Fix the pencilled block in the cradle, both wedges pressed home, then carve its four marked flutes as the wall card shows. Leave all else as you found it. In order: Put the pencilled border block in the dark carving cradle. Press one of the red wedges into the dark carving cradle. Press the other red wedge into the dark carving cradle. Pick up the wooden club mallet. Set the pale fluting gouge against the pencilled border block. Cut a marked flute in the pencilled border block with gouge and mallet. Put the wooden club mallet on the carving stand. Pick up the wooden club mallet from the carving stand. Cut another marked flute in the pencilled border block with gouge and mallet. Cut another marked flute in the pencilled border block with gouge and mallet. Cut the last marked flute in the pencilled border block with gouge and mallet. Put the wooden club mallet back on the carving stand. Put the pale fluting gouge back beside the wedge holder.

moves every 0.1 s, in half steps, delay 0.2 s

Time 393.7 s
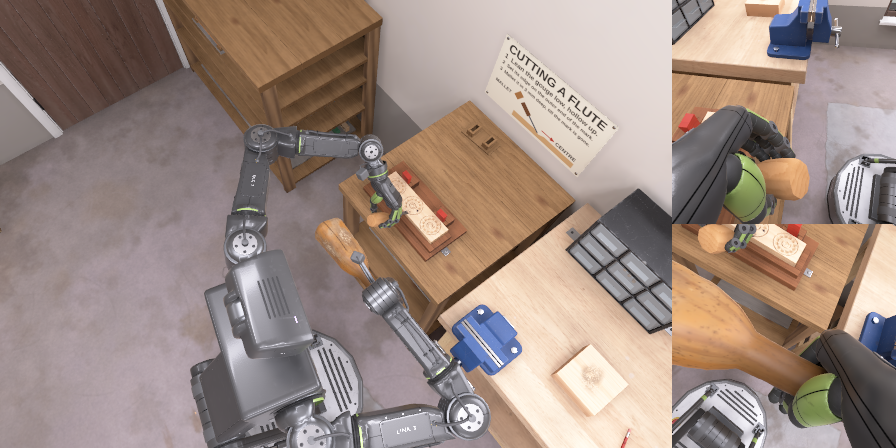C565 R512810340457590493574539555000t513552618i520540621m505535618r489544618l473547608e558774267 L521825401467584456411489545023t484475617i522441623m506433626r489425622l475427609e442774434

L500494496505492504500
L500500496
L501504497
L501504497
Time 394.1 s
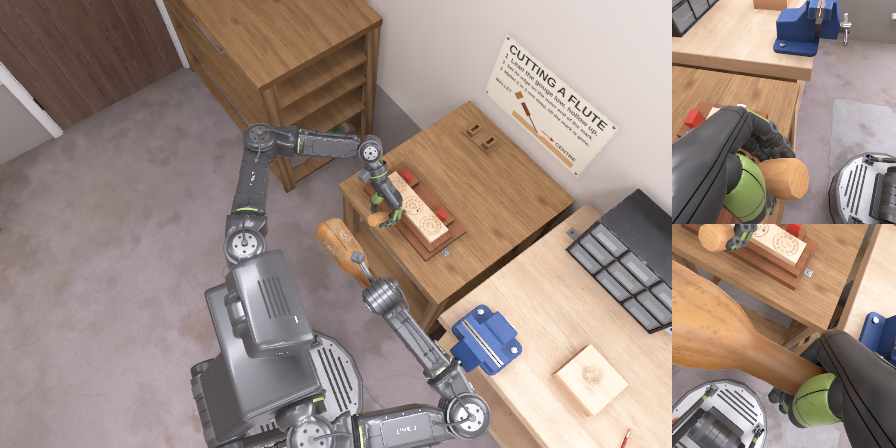C565 R512810340457590493574539555000t513552618i520540621m505535618r489544618l473547608e558774267 L521824401467584457409485540022t484474617i522441623m506433626r489425622l475427609e441774434

hold
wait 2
L496498497
L495498498
hold
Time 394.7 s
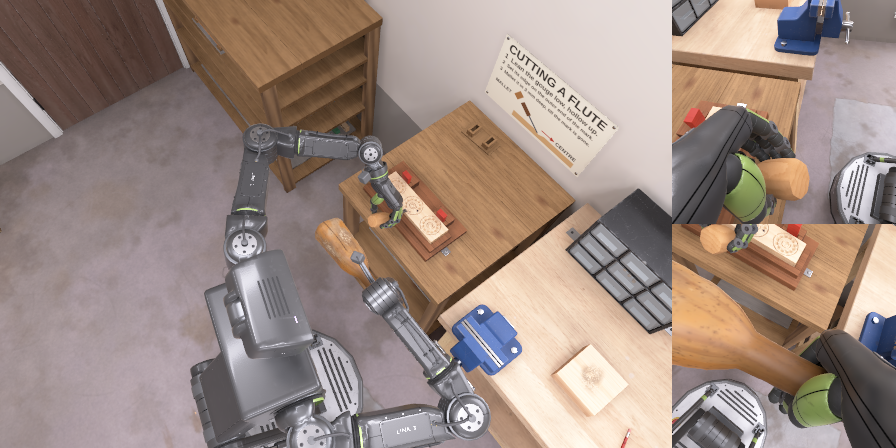C565 R512810340457590493574539555000t513552618i520540621m505535618r489544618l473547608e558774267 L522825401468584457409485540022t484474617i522441623m506433626r489425622l475427609e442774434

hold
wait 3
L497498499
Lm499513495r501506499l498503500
L499498498
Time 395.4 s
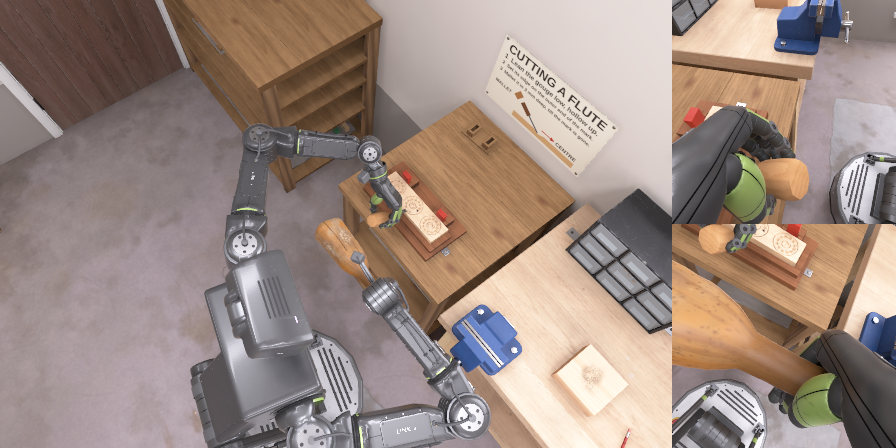C565 R512810340457590493574539555000t513552618i520540621m505535618r489544618l473547608e558774267 L521825401468585457409486540022t484474617i522441623m506433626r489425622l475427609e441774434

hold
Lr500505499l499505500
hold
L497498499
hold
L496498497
L496498497
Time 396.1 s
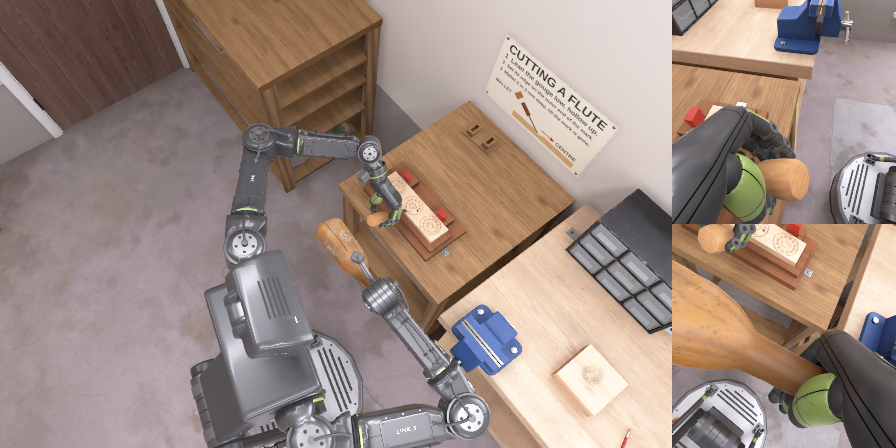C565 R512810340457590493574539555000t513552618i520540621m505535618r489544618l473547608e558774267 L521825401468585457409486540022t484474617i522441622m505433626r490425622l475427609e441774434

hold
hold
R552522520500516496500 L498498496
R602552545494532489500e493506517 L498500496
R619568561491544487500
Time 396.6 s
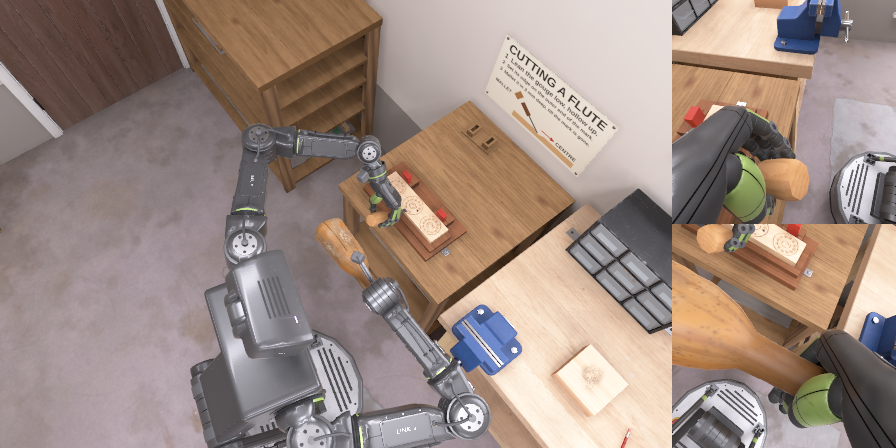C565 R513811340457590493574539555000t513552618i520539621m505535617r489544618l473547608e558774267 L521825401468585457409486540022t484474617i522441622m505433626r490425622l475427609e441774434

R588554553493536488500 L499500498
R497490495507500501500l499500500
R412424429517468516500i498483488 Lt534461490i499510497r498507498l498503500
R390410414517460518500l500497499
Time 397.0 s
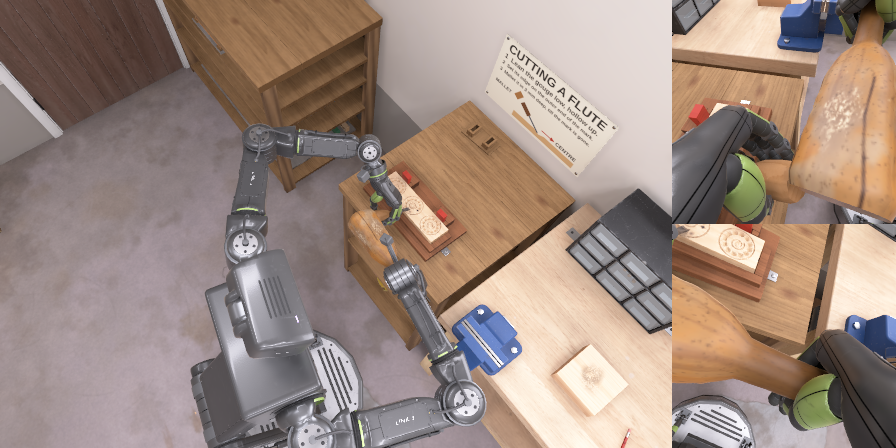C565 R532823351463593494585536537000t513550618i520537620m505534617r489544618l473550609e557776273 L522826403469585458409486539020t481474616i521443622m505434626r490425622l475425609e441774434

R431446448512476509500t504526485i497479486l502499500 L495494491i498512495
R481482485506494506500 Lt524459487i498518492r500504499l499502500
Lt518458485i498521491l499502500
R504496503 Lt515458485r501502500l500502500
